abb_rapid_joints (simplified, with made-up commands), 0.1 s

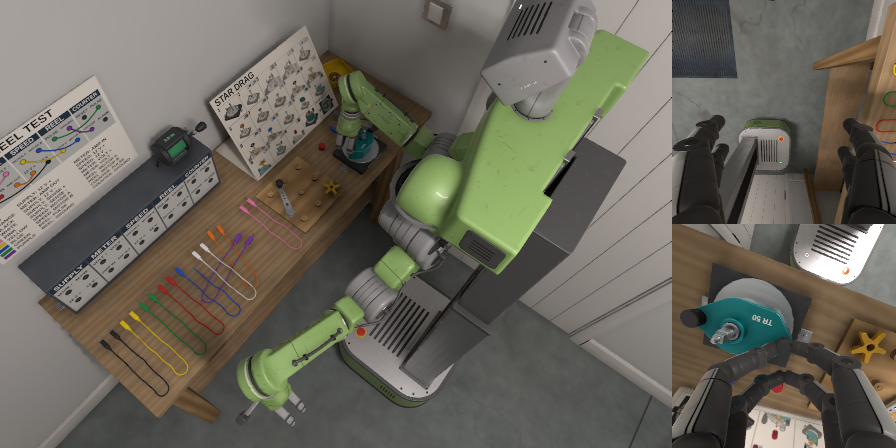R joints -6 -4 34 82 122 145 18, 482 -154 82, 0 1 -100, -34 94 0, 12, tips 17 -13 146, 18 14 146, -18 5 143, -18 -6 143. L joints 80 -21 67 70 112 158 -148, 151 567 152, 1 -1 -100, 100 0 1, 126, tips 18 74 147, 18 -74 147, -18 -74 147, -18 74 147. Torso joints 783. Base. Camera -26 639 1309, 26 -39 -88, -79 -62 4
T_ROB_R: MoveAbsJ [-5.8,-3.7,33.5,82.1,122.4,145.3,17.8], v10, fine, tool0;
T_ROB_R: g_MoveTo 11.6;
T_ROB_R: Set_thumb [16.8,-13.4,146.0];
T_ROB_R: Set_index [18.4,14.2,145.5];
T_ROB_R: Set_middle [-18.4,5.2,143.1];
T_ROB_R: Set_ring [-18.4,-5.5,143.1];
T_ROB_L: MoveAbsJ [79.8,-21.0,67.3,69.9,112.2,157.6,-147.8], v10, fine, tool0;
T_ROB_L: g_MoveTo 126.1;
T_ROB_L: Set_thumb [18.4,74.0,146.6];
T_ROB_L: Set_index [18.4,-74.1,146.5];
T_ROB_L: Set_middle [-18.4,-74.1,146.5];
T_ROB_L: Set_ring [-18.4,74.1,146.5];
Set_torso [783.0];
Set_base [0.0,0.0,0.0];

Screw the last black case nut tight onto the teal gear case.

T_ROB_R: MoveAbsJ [-5.9,-4.0,33.7,82.4,122.0,145.8,18.4], v20, fine, tool0;
T_ROB_R: g_MoveTo 0.0;
T_ROB_R: Set_thumb [18.9,3.6,138.0];
T_ROB_R: Set_index [16.9,-6.7,135.5];
T_ROB_R: Set_middle [-18.4,-9.7,135.1];
T_ROB_R: Set_ring [-18.4,8.4,135.4];
T_ROB_L: MoveAbsJ [79.9,-21.1,67.3,69.9,112.3,157.6,-147.9], v10, fine, tool0;
